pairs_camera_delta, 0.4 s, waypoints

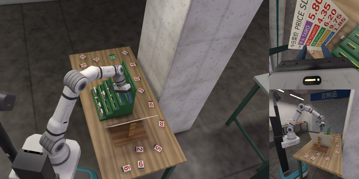R -53 78 1614, 28 89 37, -77 -3 64, 52. Base. Camera 1572, 11 -63 -77

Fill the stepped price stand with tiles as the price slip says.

position x=+94 y=-7 z=+5 rotation rx=+16.6 ry=+18.3 rz=+25.9 | base forward=+0 left=+0 turn_left=+0.0
